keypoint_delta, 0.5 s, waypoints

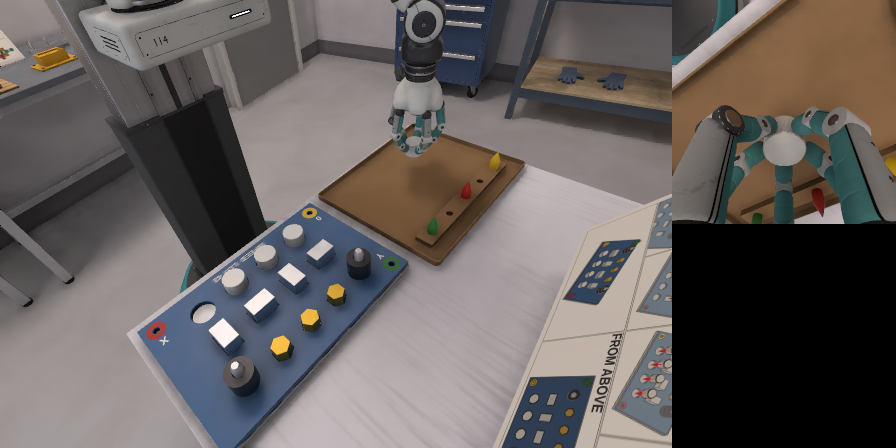R 142 438 677, 0 100 0, 77 -1 -64, 34, tips 0 -24 146, 24 -7 146, 15 20 146, -15 20 146, -23 -8 146. Camera 513, -6 71 70, 100 8 0

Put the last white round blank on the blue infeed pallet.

R410479416512500491488500511t500517491i476507486m485479486r515478486l525509485
